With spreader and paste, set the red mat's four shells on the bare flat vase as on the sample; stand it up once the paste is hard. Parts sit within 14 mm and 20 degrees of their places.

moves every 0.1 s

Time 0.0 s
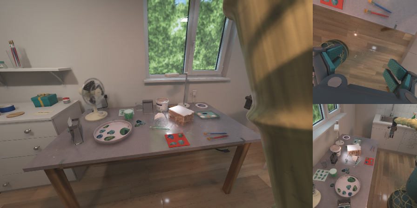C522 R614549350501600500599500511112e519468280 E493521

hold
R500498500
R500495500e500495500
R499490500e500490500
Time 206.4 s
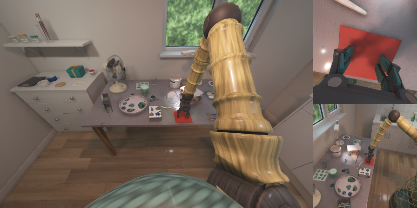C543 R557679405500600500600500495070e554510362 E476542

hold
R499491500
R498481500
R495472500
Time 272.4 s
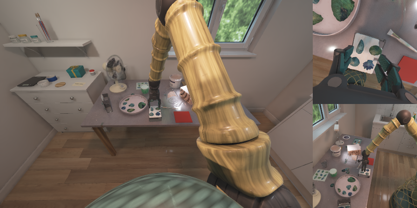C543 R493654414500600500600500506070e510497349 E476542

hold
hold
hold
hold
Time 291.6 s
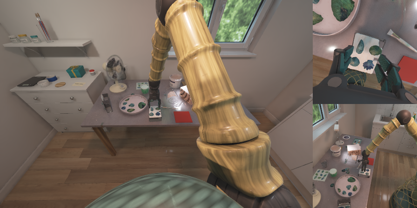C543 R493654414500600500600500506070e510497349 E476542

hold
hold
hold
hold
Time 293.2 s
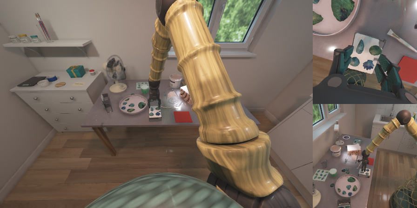C543 R493654414500600500600500506070e510497349 E476542

hold
hold
hold
hold
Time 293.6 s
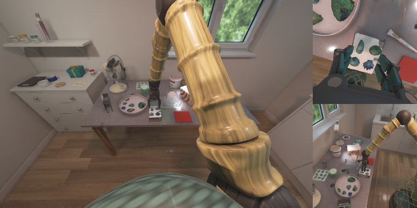C543 R493654414500600500600500506070e510497349 E476542

hold
hold
hold
hold
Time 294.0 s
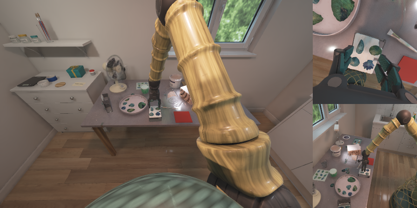C543 R493654414500600500600500506070e510497349 E476542

hold
hold
hold
hold
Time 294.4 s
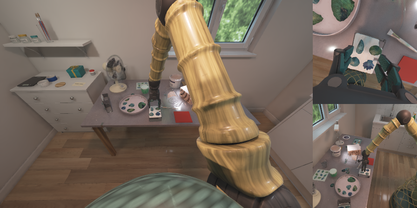C543 R493654414500600500600500506070e510497349 E476542

hold
hold
hold
hold
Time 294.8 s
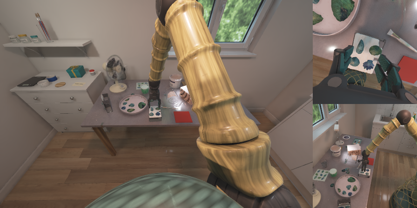C543 R493654414500600500600500506070e510497349 E476542

hold
hold
hold
hold
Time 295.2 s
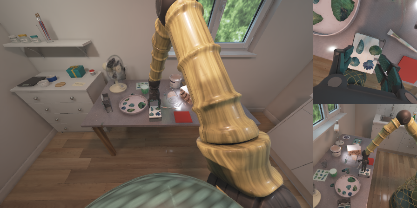C543 R493654414500600500600500506070e510497349 E476542

hold
hold
hold
hold
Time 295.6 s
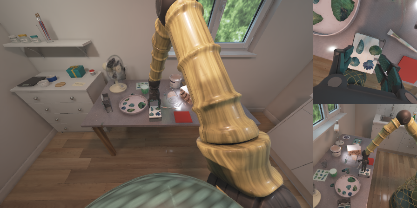C543 R493654414500600500600500506070e510497349 E476542

hold
hold
hold
hold
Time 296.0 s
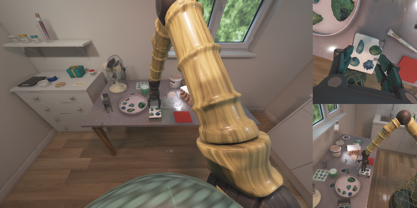C543 R493654414500600500600500506070e510497349 E476542

hold
hold
hold
hold
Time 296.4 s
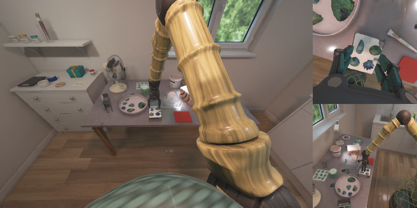C543 R493654414500600500600500506070e510497349 E476542

hold
hold
hold
hold
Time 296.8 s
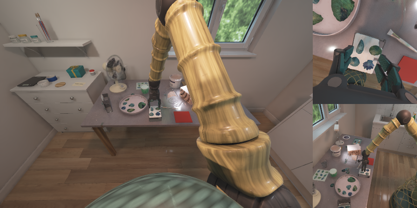C543 R493654414500600500600500506070e510497349 E476542

hold
hold
hold
hold
